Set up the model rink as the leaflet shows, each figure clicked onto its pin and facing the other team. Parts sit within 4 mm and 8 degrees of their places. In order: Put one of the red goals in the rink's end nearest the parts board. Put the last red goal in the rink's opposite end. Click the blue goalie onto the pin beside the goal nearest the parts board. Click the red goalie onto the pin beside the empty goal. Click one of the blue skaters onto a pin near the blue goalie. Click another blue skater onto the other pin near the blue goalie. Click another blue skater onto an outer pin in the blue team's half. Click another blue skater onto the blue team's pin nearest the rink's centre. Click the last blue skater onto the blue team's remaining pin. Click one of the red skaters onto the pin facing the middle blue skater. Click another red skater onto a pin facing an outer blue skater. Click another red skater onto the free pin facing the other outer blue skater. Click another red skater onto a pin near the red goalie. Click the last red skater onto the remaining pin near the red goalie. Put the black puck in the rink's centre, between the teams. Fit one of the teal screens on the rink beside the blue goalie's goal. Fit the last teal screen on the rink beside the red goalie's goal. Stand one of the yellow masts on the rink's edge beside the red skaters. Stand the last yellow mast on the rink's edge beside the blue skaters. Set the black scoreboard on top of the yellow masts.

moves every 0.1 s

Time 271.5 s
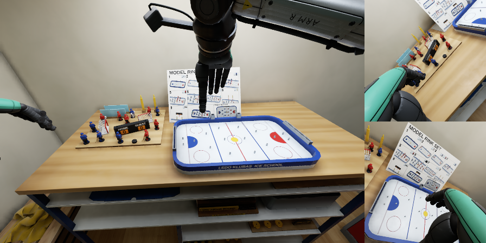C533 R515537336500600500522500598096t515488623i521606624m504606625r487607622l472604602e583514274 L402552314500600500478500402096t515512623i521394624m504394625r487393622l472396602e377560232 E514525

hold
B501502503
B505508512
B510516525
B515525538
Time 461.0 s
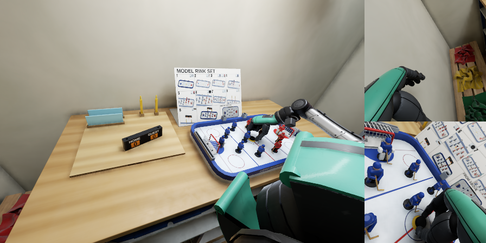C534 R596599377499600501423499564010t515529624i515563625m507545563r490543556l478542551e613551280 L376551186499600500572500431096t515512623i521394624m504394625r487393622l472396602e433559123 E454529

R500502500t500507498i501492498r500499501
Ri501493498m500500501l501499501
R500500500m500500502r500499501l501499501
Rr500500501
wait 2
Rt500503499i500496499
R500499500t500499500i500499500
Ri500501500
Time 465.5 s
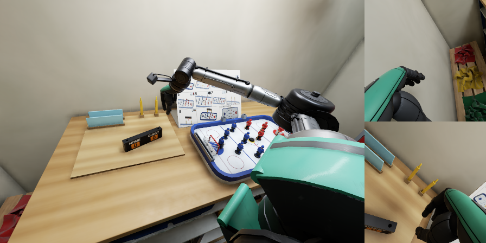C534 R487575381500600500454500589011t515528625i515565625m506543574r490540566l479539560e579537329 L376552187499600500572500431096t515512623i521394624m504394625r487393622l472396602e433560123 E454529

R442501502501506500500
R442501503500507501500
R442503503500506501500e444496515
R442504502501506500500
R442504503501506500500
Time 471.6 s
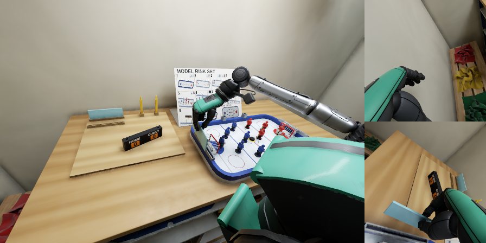C534 R527577354498600501401499484000t515541624i516555625m507545563r490542556l478542551e607538300 L376551186499600500572500431096t515512623i521394624m504394625r487393622l472396602e433560123 E454529

R523510494499491499500
R511507498499495499500
hold
hold
hold
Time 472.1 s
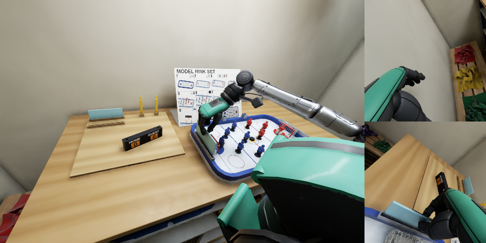C534 R532579353499600500403499478000t515541624i516555625m507545563r490542556l478542551e608539298 L376551186499600500572500431096t515512623i521394624m504394625r487393622l472396602e433560123 E454529

R502502500500500502500
R504505499500499505500
R503506499
R501505500
R500504500
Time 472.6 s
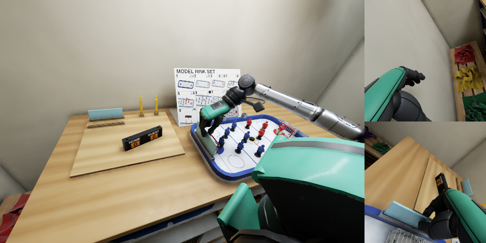C534 R532582353495600500403495477000t515541624i516555625m507545563r490542556l478542551e608539297 L376551186499600500572500431096t515512623i521394624m504394625r487393622l472396602e433560123 E454529

R500504500
R500506500
R500508500
R500507500
R500505500
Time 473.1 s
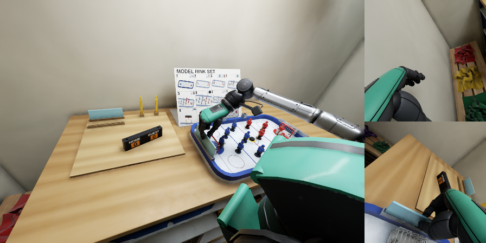C534 R532585353495600500403495477000t515541624i516555625m507545563r490542556l478542551e609539297 L376551186499600500572500431096t515512623i521394624m504394625r487393622l472396602e433560123 E454529

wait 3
Rt501506498i501495498
R500499500t501500500i500499500
Rt500499500i500501500
Rt500498500i500501500
Rt500498500i500502500
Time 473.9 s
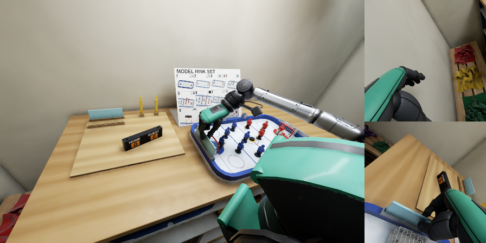C534 R532585353495600500403495477000t515539624i516557625m507545563r490542556l478542551e609539297 L376551186499600500572500431096t515512623i521394624m504394625r487393622l472396602e433560123 E454529

Rt500498500i500503500
Rt500490500i499509500m500499504r500500502l501498502
Ri499507500r500498506l501497503
Rt500492500m500499508l501498505
R500498500m500500505r500499503
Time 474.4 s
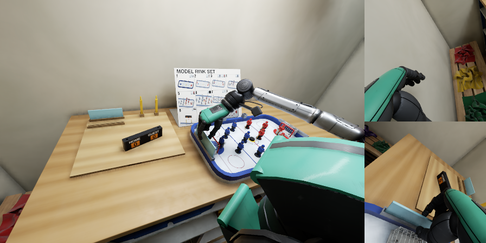C534 R532585353495600500403495477010t515529624i515565625m507543569r490540562l479539555e609539297 L376551186499600500572500431096t515512623i521394624m504394625r487393622l472396602e433560123 E454529

R500489500m500500504r500500502l500500503
R499480500m500500502r500500502
R491473503499503500500m499500502l500500502
R480472508498508500500m499500502r500500502
R464480514497514499500m500500502r500500502l501500502
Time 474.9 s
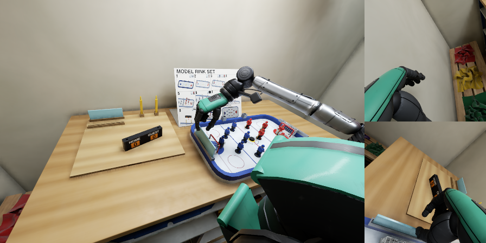C534 R527574355495600498401495484011t515529624i515566625m506543572r490540564l478539558e607538299 L376551186499600500572500431096t515512623i521394624m504394625r487393622l472396602e433560123 E454529

R452491520496519498500m500500502r500500502
R445498522495521499500
R443500522495522500500
R443500522496522500500
R444500522496522500500
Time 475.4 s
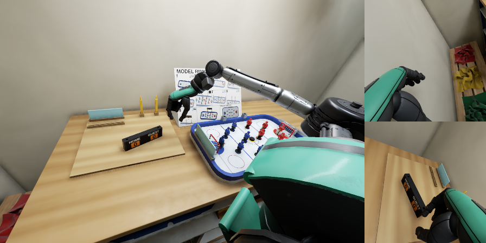C534 R499573365495599491402497521011t515529624i515566625m506543574r490540566l479539560e595537316 L376551186499600500572500431096t515512623i521394624m504394625r487393622l472396602e433560123 E454529

R444500523496522500500
R444500523496522501500e462499530
R444500523496522501500
R444499522496522502500
R444502522496523502500
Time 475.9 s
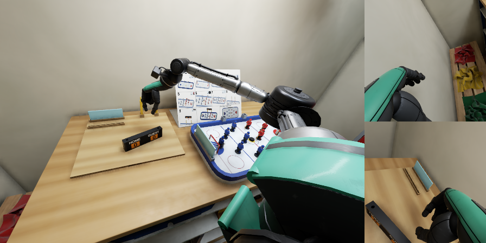C534 R471573376490598484417500556011t515529624i515566625m506543574r490540566l479539560e573537331 L376552187499600500572500431096t515512623i521394624m504394625r487393622l472396602e433560123 E454529

R444502522497523502500
R445503522497522502500e450496514
R445503522497522503500e446494511
R446504523497522503500
R445506522497522503500
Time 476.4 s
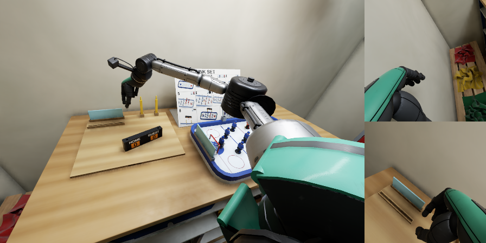C534 R443574387479596482444503583011t515529624i515566625m506543574r490540566l479539560e546535338 L376551186499600500572500431096t515512623i521394624m504394625r487393622l472396602e433560123 E454529

R446510521498522504500
R447513521499522504500
R452517519499520504500
R459521516499517503500
R473523511500512502500
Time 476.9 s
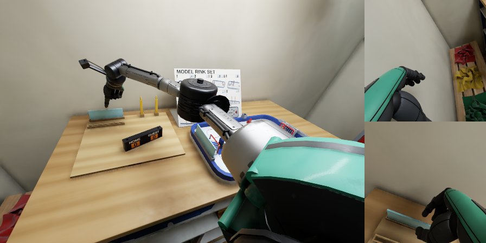C534 R418582396469594487473505596011t515529624i515566625m506543574r490540566l479539560e514538332 L376552186499600500572500431096t515512623i521394624m504394625r487393622l472396602e433560123 E454529

R486521507501507501500
R496513504
R499505502
hold
R500500500500500500500
hold
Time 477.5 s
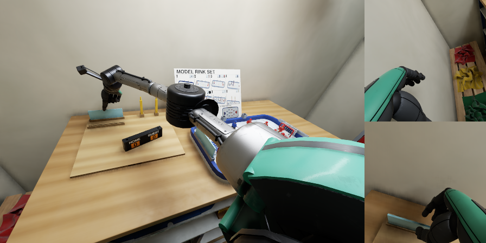C534 R415587397468594488477504597011t515529624i515566625m506543574r490540566l479539560e507541329 L376552186499600500572500431096t515512623i521394624m504394625r487393622l472396602e433560123 E454529

R501501500
R501509500
R501517500
R500518500
R500513500500501500500
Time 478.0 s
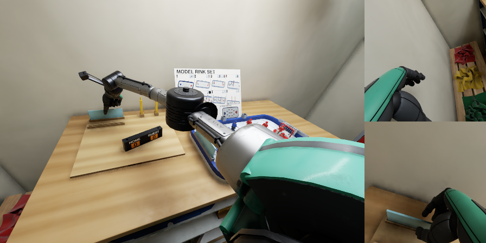C534 R416593397468594488477504597011t515529624i515566625m506543574r490540566l479539560e507543329 L376552186499600500572500431096t515512623i521394624m504394625r487393622l472396602e433560123 E454529

R500507500
hold
R500500500
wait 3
R500500500t500505500i500496500
R499501500
